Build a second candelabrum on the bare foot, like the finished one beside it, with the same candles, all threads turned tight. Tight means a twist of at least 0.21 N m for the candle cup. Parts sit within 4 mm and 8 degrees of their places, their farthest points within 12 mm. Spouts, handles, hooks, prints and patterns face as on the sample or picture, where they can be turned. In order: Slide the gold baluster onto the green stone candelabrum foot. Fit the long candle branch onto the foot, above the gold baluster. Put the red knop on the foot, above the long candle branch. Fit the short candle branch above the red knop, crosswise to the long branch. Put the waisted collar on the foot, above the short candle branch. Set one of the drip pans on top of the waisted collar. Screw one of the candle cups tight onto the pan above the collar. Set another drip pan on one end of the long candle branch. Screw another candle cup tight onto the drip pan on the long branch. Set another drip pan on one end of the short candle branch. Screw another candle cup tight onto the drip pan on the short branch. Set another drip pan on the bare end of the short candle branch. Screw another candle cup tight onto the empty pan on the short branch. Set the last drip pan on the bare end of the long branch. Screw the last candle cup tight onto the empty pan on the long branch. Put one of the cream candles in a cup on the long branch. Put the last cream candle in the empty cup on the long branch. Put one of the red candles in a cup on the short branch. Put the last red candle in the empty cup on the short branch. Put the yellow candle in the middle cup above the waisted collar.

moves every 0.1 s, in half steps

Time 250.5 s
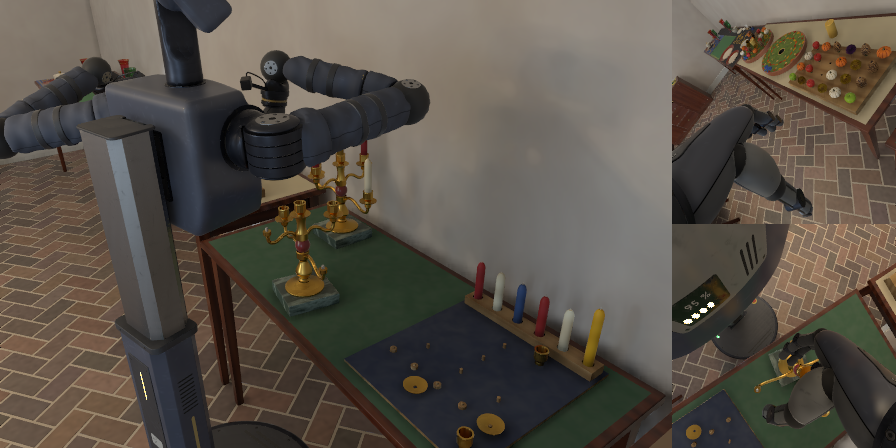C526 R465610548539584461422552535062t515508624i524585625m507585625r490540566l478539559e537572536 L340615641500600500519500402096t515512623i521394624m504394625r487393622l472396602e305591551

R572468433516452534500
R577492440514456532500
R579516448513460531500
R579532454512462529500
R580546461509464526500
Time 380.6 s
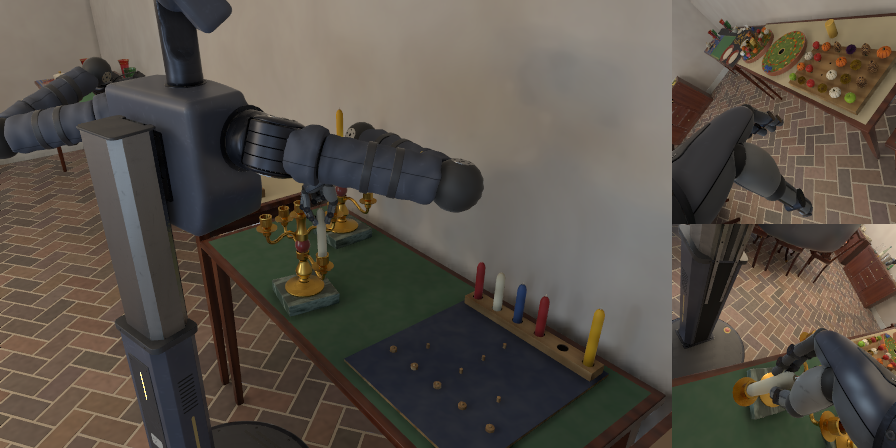C526 R487642540503600501402503519013t515531624i524557625m506561625r490543556l478542551e551593471 L340615641500600500519500402096t515512623i521394624m504394625r487393622l472396602e304591551

R502516499504500502500t504530488
R502524499i497486494m500485492
R502528499
R502530499501500502500
R503528500
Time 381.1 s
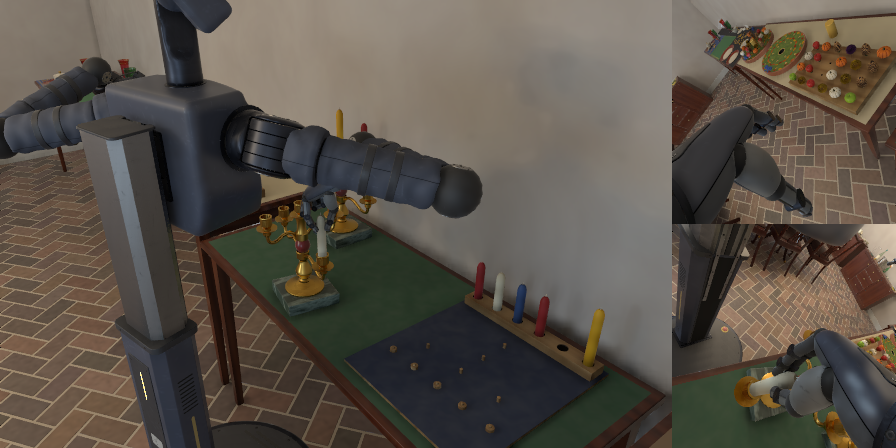C526 R487647540502600503402501519012t515531624i523556625m507560625r490543556l478542551e550595470 L340615641500600500519500402096t515512623i521394624m504394625r487393622l472396602e304591551

R503520500
Ri497485494m499485494
hold
hold
R503510500t501516495i499492497m499492497
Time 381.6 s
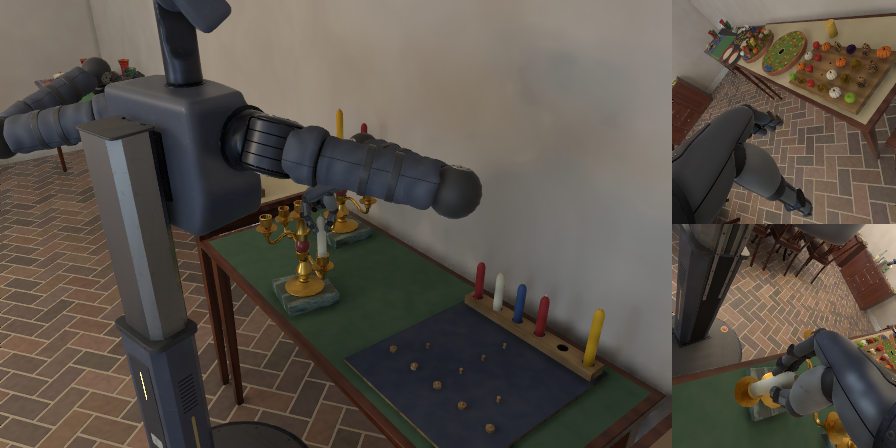C526 R487647540502600504402501519012t515531624i523556625m507560625r490543556l478542551e550595469 L339615641500600500519500402096t515512623i521394624m504394625r487393622l472396602e305591551

R503504500t499500500i500499500m499500500
Rt500498500i500501500m500501500
Rt500498500i500503500m500503500
Rt500497500i500504500m501504500
Rt500497500i500508500m500504500r500499502l500499501
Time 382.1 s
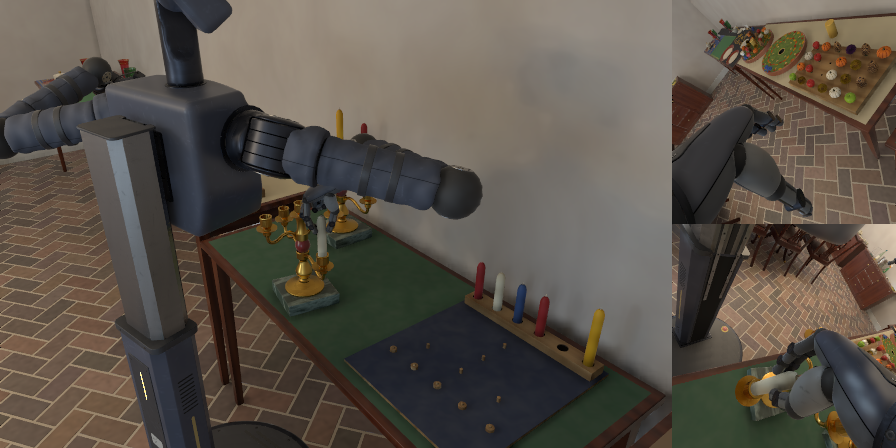C526 R487648540502600503402501519020t515527624i524560625m507564625r490543556l478542551e550596469 L340615641500600500519500402096t515512623i521394624m504394625r487393622l472396602e304591551

Rt500498500i499508500m500503500r500497503l501498505
Rt501500500i500505500r500498506l500499503
R500498500t500498500i500505500m500503500r500499504l501499506
R500490500t500490500i500511500m500512500r500500503l500499504
R500478500t500488500i500513500m500513500r500500502
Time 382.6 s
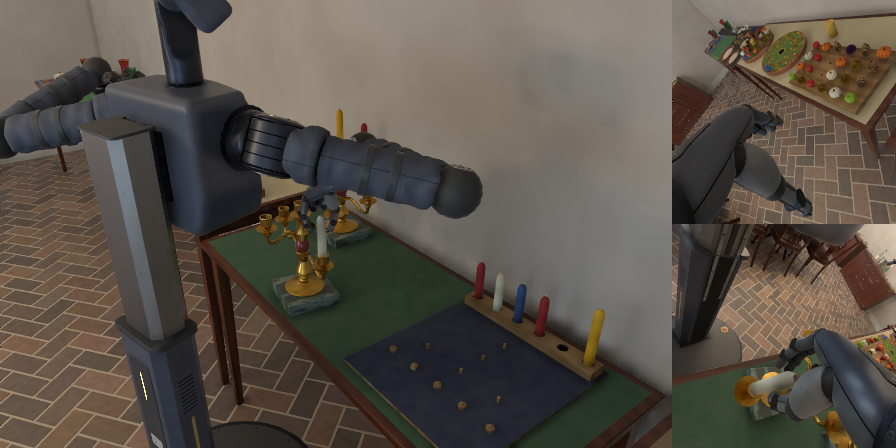C526 R487646540502600503402501519036t515521624i524572625m507573625r490540562l478539558e550595469 L340615641500600500519500402096t515512623i521394624m504394625r487393622l472396602e304591551

R500464500r500500502
R503452500498502501500r500500502l501500501
R513442500498508510500i500501500r500500502l501500501
R528436502497518518500r500500502
R561448503497530521500r500500502
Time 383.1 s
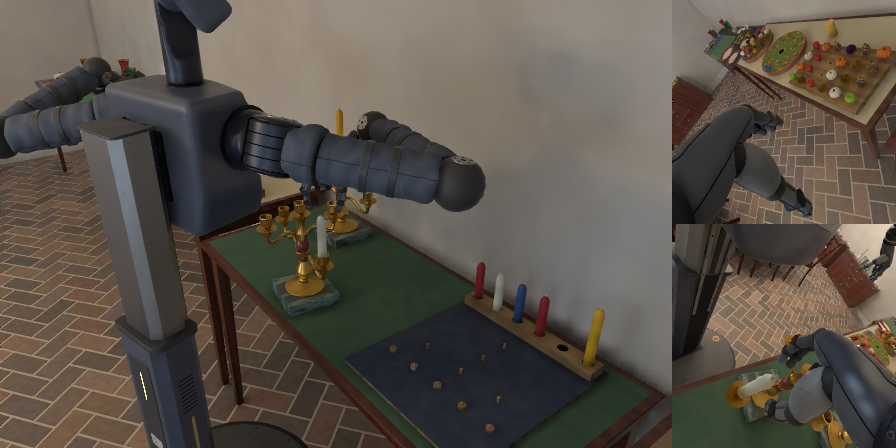C526 R492632541493600502404493528050t515514624i524579625m507580625r490540565l479539559e550590465 L340615642500600500519500402096t515512623i521394624m504394625r487393622l472396602e304591551

R592466506499540517500
R611488508502544509500
R618504510504546502500
R620514508503546497500
R618520510502544496500
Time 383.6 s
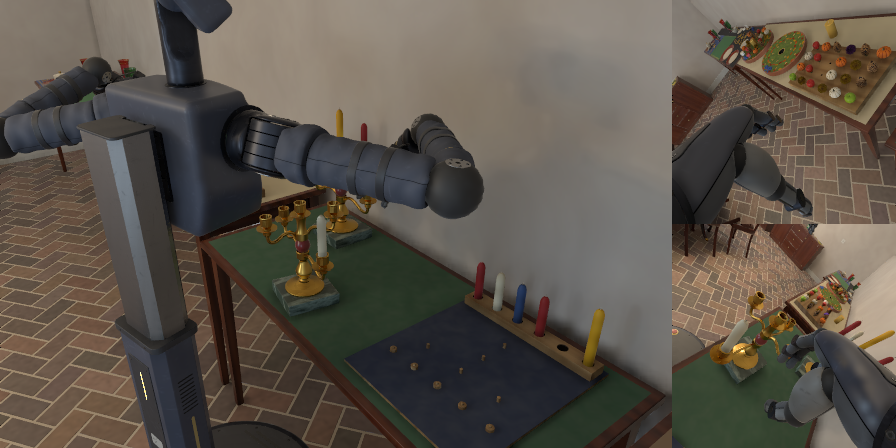C526 R522631543490599508424487564051t515514624i524579625m507580625r490540566l479539559e545585449 L340615641500600500519500402096t515512623i521394624m504394625r487393622l472396602e304591551

R617526508499544496500
R617532505499544496500
R616540504497546497500
R612548502496546498500
R608556500496544498500e505504509
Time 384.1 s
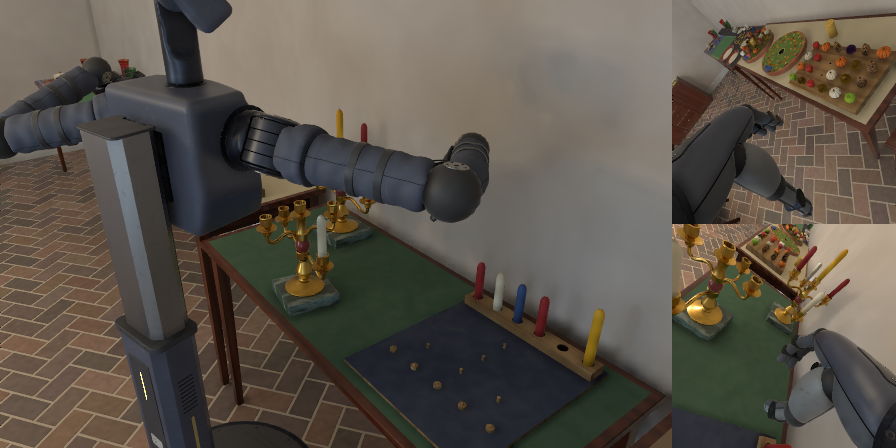C526 R553641545495600508457490590051t515514624i524579625m507580625r490540566l479539559e544586447 L340615641500600500519500402096t515512623i521394624m504394625r487393622l472396602e304591551

R604562498494542500500
R602564500493540498500
R599568499493538498500
R599570499492538497500
R598572501492536497500
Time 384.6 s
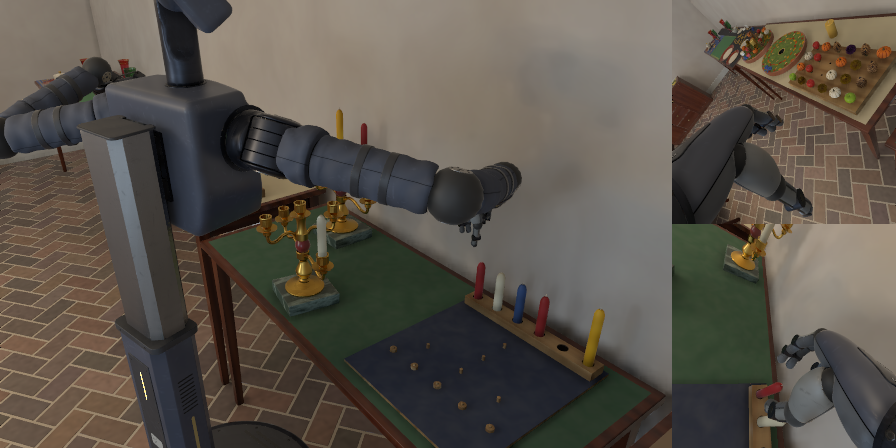C526 R581659544498600503492497600051t515514624i524579625m507580625r490540566l479539559e546590454 L340615641500600500519500402096t515512623i521394624m504394625r487393622l472396602e304591551

R593572502492534497500
R585570501492532497500
R569560501493526498500e512524551
R552550503494520500500
R532534504496512498500
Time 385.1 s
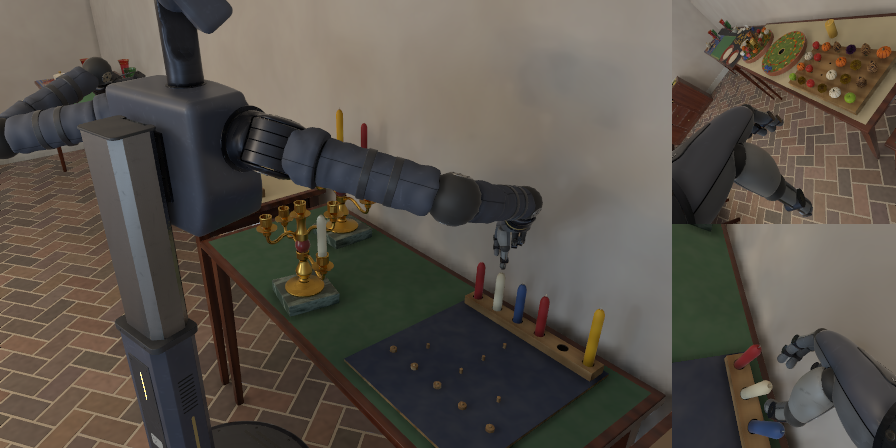C526 R601675544499600497517503599051t515514624i524579625m507580625r490540566l479539559e549598467 L340615641500600500519500402096t515512623i521394624m504394625r487393622l472396602e304591551

R514524501499506498500
R504512502
hold
hold
hold
hold
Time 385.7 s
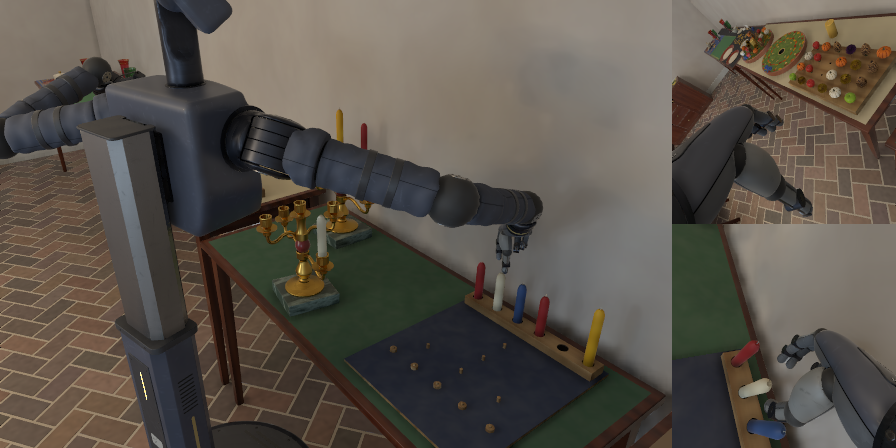C526 R602678545499600497518503598051t515514624i524579625m507580625r490540566l479539559e549600469 L340615641500600500519500402096t515512623i521394624m504394625r487393622l472396602e304591551

R500510500t500504500i500496500m499496500
R499522498t500505500i500495500m499495500
R499534498t500505500i500495500m500495500
R500538500t500504500i500495500m500495500
R501538502t500504500i500495500m500495500
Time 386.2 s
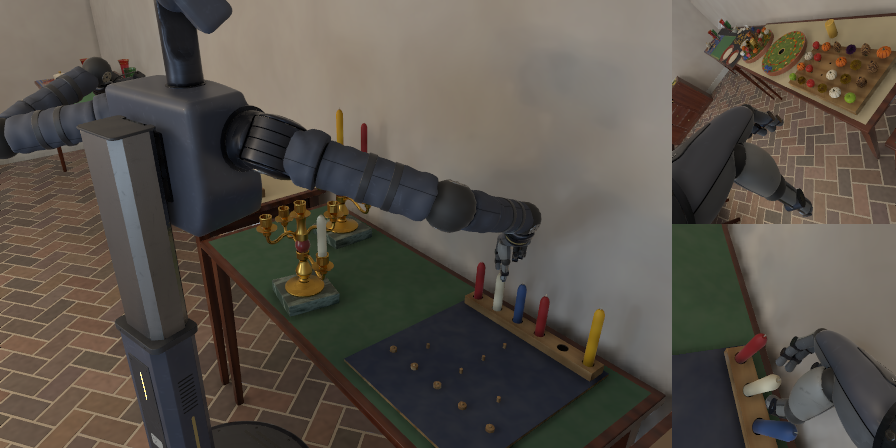C526 R601685545499600497518503598038t515520624i524573625m506573625r490540566l479539559e549603472 L340615641500600500519500402096t515512623i521394624m504394625r487393622l472396602e304591551

R500536500i500495500m500495500
R499530498t500504500i500495500m500495500
R500524500t500504500i500495500m500495500
R500516500t500504500i500495500m500495500
R500510500t500504500i500495500m500495500
